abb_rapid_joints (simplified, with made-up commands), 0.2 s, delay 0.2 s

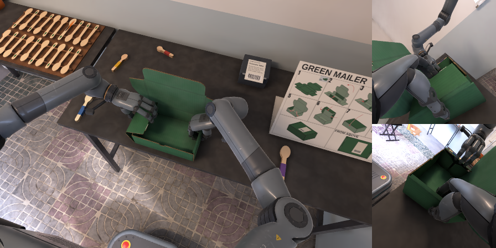R joints 57 46 -60 82 100 -67 -57, 601 -110 812, -5 -8 -100, -9 99 -7, 3, tips 17 37 122, 24 57 122, 6 56 124, -13 54 120. L joints 44 54 -47 83 139 -60 -85, 585 97 870, 1 -56 -83, 1 83 -56, 82, tips 17 20 118, 26 -77 125, 6 -79 125, -15 -77 121. Torso joints 629. Base. Camera 209 -184 1659, 45 15 -88, 32 -95 0
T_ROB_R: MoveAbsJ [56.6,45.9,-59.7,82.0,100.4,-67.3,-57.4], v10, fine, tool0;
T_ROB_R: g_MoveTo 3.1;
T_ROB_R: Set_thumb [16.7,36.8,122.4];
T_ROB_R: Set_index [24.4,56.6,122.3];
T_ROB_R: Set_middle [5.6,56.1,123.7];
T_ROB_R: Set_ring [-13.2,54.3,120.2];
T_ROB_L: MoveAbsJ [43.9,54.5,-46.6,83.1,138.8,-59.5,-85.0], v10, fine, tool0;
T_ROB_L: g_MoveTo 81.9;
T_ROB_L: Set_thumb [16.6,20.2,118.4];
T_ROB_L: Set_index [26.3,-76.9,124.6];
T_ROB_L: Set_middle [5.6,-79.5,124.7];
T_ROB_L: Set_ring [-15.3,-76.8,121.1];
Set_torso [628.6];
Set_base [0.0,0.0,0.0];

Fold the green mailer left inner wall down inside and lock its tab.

T_ROB_R: MoveAbsJ [56.5,45.6,-59.8,81.6,100.4,-67.1,-57.6], v20, fine, tool0;
T_ROB_R: g_MoveTo 0.0;
T_ROB_R: Set_thumb [22.4,67.8,107.4];
T_ROB_R: Set_index [22.5,38.3,113.1];
T_ROB_R: Set_middle [5.6,47.9,119.3];
T_ROB_R: Set_ring [-13.3,50.8,118.2];
T_ROB_L: MoveAbsJ [47.1,56.7,-51.2,85.4,136.1,-56.7,-81.6], v100, fine, tool0;
T_ROB_L: g_MoveTo 66.7;
T_ROB_L: Set_thumb [16.6,9.9,121.6];
T_ROB_L: Set_index [26.1,-71.0,124.0];
T_ROB_L: Set_middle [5.6,-74.1,123.7];
T_ROB_L: Set_ring [-15.1,-72.7,120.3];
Set_torso [627.8];
